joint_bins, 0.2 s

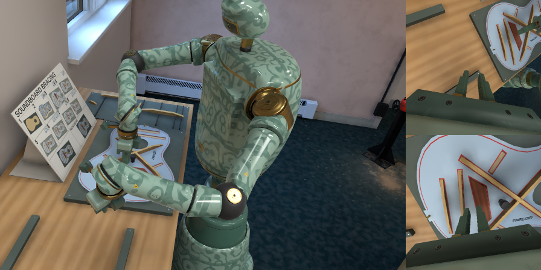R joints 81 18 -98 97 -134 95 75, 417 -34 72, 0 0 -100, -38 -92 0, 15. L joints 62 44 -47 80 126 -115 1, 524 263 168, -4 -43 -90, -90 -38 23, 22. Torso joints 386. Base. Camera 647 1027 940, -37 -75 -55, -93 34 15

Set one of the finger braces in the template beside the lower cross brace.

132 163 120 162 128 119 103 35 128 128 128 128 128 128 128 51 128 128 128 128
